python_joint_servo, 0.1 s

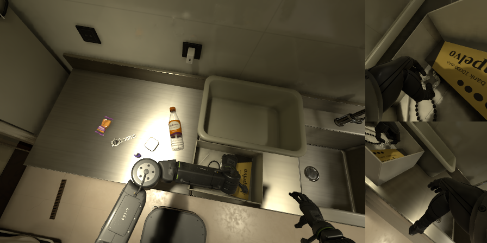R joints 60 116 -70 131 86 -40 16, 356 -427 913, 0 0 -100, 100 10 0, 81, tips 13 -18 100, 18 96 101, 4 96 102, -11 96 99, -24 94 81. L joints 83 -5 -97 84 47 -74 80, 496 -172 838, 0 0 -100, -96 28 0, 12, tips 15 -22 91, 15 -56 91, 5 -37 62, -9 -34 56, -18 -33 49. Torso joints 632. Base. Camera 333 52 1666, 38 2 -92, 17 -98 5
right.servo_j([1.052, 2.031, -1.218, 2.280, 1.496, -0.703, 0.272])
right.gripper.move(0.081)
right.move_thumb(0.013, -0.018, 0.100)
right.move_index(0.018, 0.096, 0.101)
right.move_middle(0.004, 0.096, 0.102)
right.move_ring(-0.011, 0.096, 0.099)
right.move_little(-0.024, 0.094, 0.081)
left.servo_j([1.457, -0.080, -1.692, 1.462, 0.825, -1.293, 1.400])
left.gripper.move(0.012)
left.move_thumb(0.015, -0.022, 0.091)
left.move_index(0.015, -0.056, 0.091)
left.move_middle(0.005, -0.037, 0.062)
left.move_ring(-0.009, -0.034, 0.056)
left.move_little(-0.018, -0.033, 0.049)
torso.move(0.632)
base.move(0.000, 0.000, 0.000)

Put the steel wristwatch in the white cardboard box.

right.servo_j([1.052, 2.032, -1.218, 2.281, 1.497, -0.703, 0.271])
right.move_thumb(0.014, -0.017, 0.100)
right.move_index(0.018, 0.096, 0.100)
right.move_little(-0.024, 0.094, 0.082)
left.servo_j([1.599, -0.070, -1.620, 1.498, 0.969, -1.360, 1.363])
left.move_index(0.014, -0.056, 0.091)
left.move_little(-0.018, -0.032, 0.050)
